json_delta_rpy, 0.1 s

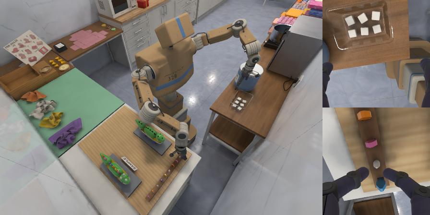R 460 -343 874, 0 1 -100, -99 12 0, 20, tips 0 -19 146, 0 18 147. L 431 359 1042, 0 0 -100, 0 -100 0, 126, tips 0 75 146, 0 -74 147. Base. Camera 713 -654 1915, -49 37 -79, 67 74 -7

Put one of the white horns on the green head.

{}
